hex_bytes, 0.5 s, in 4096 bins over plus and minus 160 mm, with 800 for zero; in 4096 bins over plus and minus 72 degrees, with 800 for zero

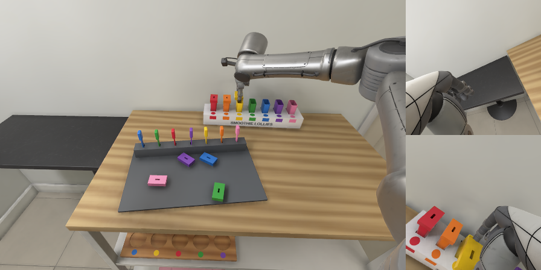R 151 380 738, 0 100 -1, 11 1 99, 34, tips 13 16 134, 15 83 135, 7 49 68, -11 46 60. L -493 221 285, 0 100 0, 31 0 -95, 104, tips 9 10 133, 25 -112 135, 7 -113 135, -11 -113 131. Base. Head -18 39. Camera 1349, 0 63 77, 100 0 0

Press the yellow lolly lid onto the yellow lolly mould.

730A6C8F68038067C6D297F38008008008008008008008008008008008057FF7FF800800800000800800800800800800800800800800800800800800800800800
